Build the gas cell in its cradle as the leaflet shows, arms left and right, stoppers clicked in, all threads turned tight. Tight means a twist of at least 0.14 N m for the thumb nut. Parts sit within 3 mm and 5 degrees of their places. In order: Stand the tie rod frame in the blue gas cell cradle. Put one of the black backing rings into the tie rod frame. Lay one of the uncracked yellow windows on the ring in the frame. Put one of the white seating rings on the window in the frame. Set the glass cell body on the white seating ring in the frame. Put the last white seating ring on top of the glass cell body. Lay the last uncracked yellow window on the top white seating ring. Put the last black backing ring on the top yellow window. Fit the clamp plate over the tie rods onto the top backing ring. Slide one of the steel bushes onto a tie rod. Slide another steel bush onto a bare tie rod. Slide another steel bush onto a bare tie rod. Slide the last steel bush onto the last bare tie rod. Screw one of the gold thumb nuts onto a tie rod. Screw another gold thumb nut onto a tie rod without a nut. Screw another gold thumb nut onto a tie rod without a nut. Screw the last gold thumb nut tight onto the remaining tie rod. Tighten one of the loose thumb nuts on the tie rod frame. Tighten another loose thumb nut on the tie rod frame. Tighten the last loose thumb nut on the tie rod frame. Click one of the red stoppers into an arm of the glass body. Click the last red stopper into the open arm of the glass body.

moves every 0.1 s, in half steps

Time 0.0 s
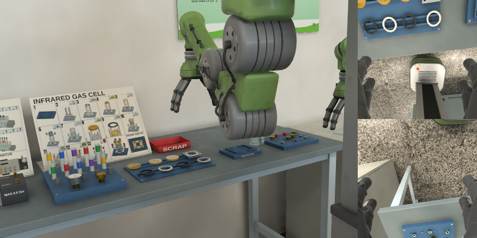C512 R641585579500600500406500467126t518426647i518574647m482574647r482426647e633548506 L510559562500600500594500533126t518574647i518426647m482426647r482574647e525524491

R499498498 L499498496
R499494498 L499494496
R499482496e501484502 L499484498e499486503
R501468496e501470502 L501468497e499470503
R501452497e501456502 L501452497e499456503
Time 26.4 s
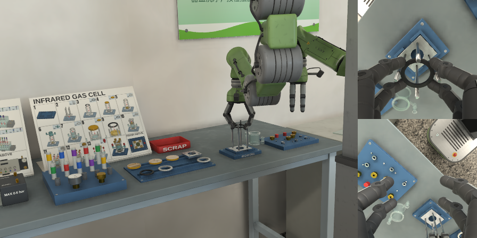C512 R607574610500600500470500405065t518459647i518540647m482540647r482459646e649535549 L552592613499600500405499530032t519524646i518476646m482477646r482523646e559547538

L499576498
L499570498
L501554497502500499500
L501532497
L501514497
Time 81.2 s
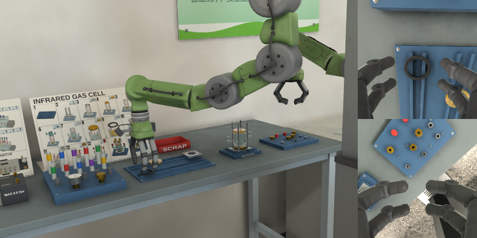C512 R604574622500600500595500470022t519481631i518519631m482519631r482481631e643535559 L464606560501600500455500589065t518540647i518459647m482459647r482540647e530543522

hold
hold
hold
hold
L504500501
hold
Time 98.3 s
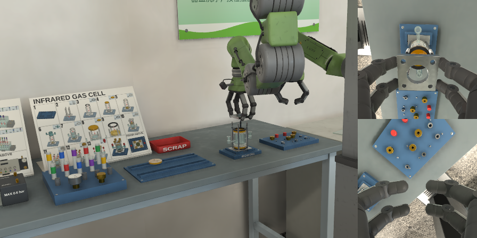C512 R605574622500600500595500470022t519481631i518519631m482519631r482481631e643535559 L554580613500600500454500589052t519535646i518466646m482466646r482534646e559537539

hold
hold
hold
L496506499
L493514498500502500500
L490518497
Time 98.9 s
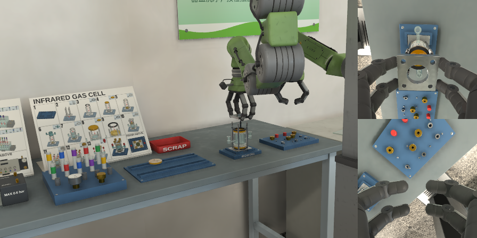C512 R605574622500600500595500470022t519481631i518519631m482519631r482481631e643535559 L554581613500600499454501589052t519535646i518466646m482466646r482534646e559538539

L492518496
L495510498503500501500
hold
hold
hold
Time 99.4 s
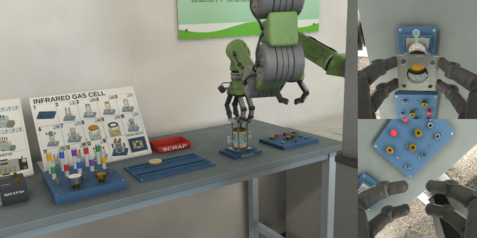C512 R605574622500600500595500470022t519481631i518519631m482519631r482481631e643535559 L552584613500600500455500589052t519535646i518466646m482466646r482534646e559540538

hold
L499502498
L499506498
L499508498
L501508497
L501510497
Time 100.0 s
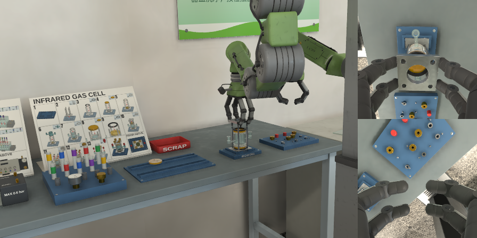C512 R605574622500600500595500470022t519481631i518519631m482519631r482481631e643535559 L552585613500600500455499589052t519535646i518466646m482466646r482534646e559540538

L501512497
L501514497
L499508498
L499510498
L499510498
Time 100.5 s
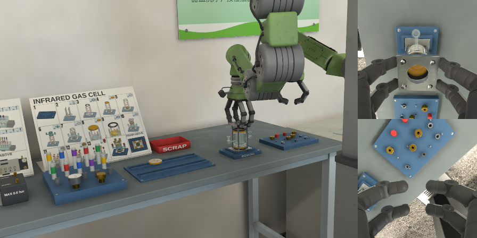C512 R605574622500600500595500470022t519481631i518519631m482519631r482481631e643535559 L552589613500600500455500589052t519535646i518466646m482466646r482534646e559542538

L501510497
L501508497
L499510498
L499508498
L499508498
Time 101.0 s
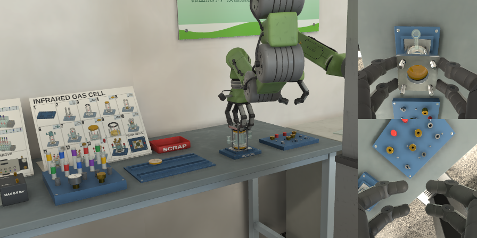C512 R605574622500600500595500470022t519481631i518519631m482519631r482481631e643535559 L552591613500600500455500589052t519534646i518466646m482466646r482534646e559543537

L499506498
L499504498
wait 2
L499500498t500492499i500512498m500512498r500488498
L499498498t500501500i500501500m500501500r500499500
Li500499500m500499500r500501500
Lt500502500i500499500m500499500r500501500
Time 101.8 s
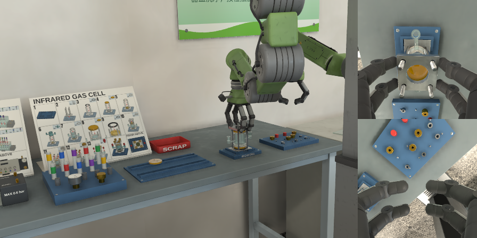C512 R605574622500600500595500470022t519481631i518519631m482519631r482481631e643535559 L552592613500600500455500589056t519536646i518464646m482464646r482536646e559543537

L501496497t500502500i500499500m500499500r500502500
L501488497t500503500i500498500m500498500r500503500
L501466497t500508500i500491500m500491500r500509500
L497442497r500508500
L484434497
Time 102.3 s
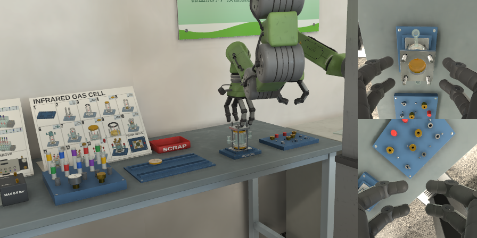C512 R605574622500600500595500470022t519481631i518519631m482519631r482481631e643535559 L552584613500600501455499589072t519544646i518457647m482456647r482544646e559541538

L464440494
L435460491
L411480489
L398492487
L395492486
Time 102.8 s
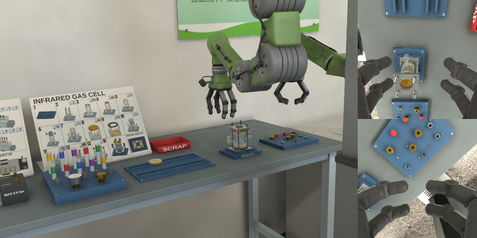C512 R605574622500600500595500470022t519481631i518519631m482519631r482481631e643535559 L532577611500600500455500589074t519545646i518455647m482455646r482545646e553535539

L395492486
L398492487
L398490487
L400490486
L413492488
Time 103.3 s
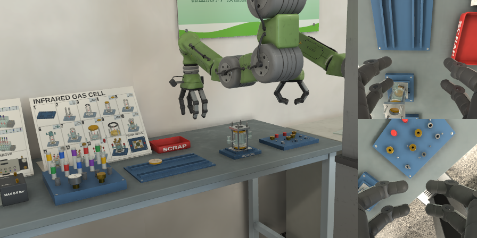C512 R605574622500600500595500470022t519481631i518519631m482519631r482481631e643535559 L506575608500600500455500589074t519545646i518455647m482455646r482545646e542531541

L431494490
L459496493
hold
hold
hold
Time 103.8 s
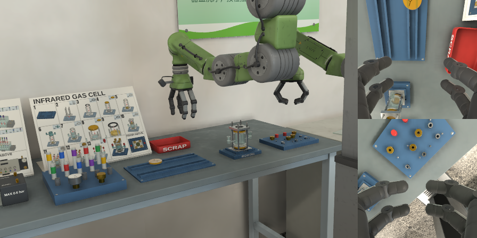C512 R605574622500600500595500470022t519481631i518519631m482519631r482481631e643535559 L498574607500600500455500589074t519545646i518455647m482455646r482545646e538530542

hold
hold
L502500499
hold
L504498499
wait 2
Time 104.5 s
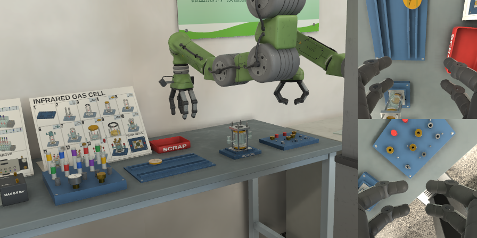C512 R605574622500600500595500470022t519481631i518519631m482519631r482481631e643535559 L499574607500600500455500589074t519545646i518455647m482455646r482545646e538530542

R495526498498500501500
R486556496494500502500
R480582497491500503500
R476594498491500503500
R473602497489500504500
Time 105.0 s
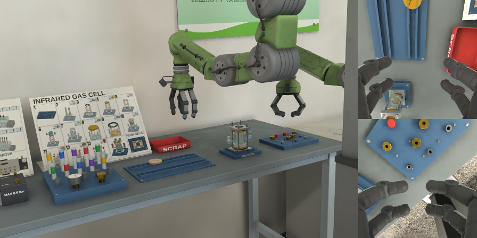C512 R601590621499600494595499470022t519481631i518519631m482519631r482481631e642543561 L499574607500600500455499589074t519545646i518455647m482455646r482545646e538530542

R475600496489500506500
R482588498493500505500
R490572497495500504500 L501498497
R497542497
hold
